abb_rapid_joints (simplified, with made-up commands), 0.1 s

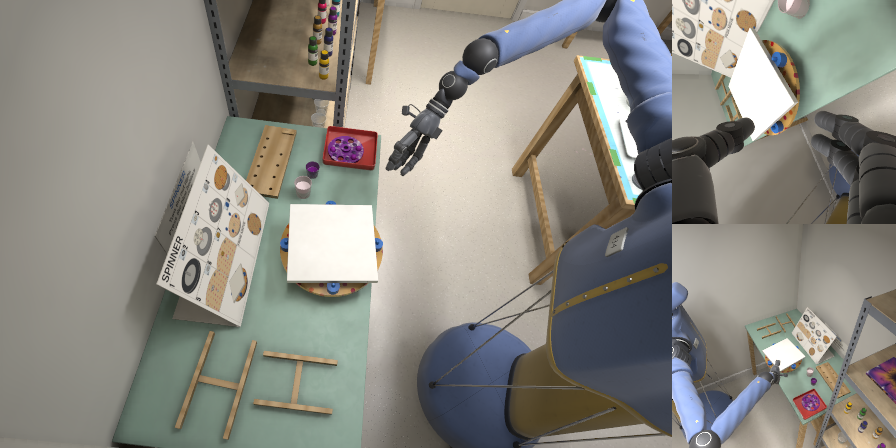R joints 113 73 -120 127 -36 10 -101, 657 -237 217, 27 65 -71, -28 -65 -71, 69, tips 0 -47 176, 15 45 178, -15 45 178. Torso joints 692. Base. Camera 599 550 1114, 14 -50 -85, -93 -37 6
MoveAbsJ [112.6,73.0,-120.1,127.1,-35.7,10.3,-100.8], v10, fine, tool0;
g_MoveTo 69.4;
Set_thumb [0.0,-46.8,176.4];
Set_index [15.2,45.2,177.9];
Set_middle [-15.2,45.0,177.7];
Set_torso [691.5];
Set_base [0.0,0.0,0.0];

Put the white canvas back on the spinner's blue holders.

Stop;
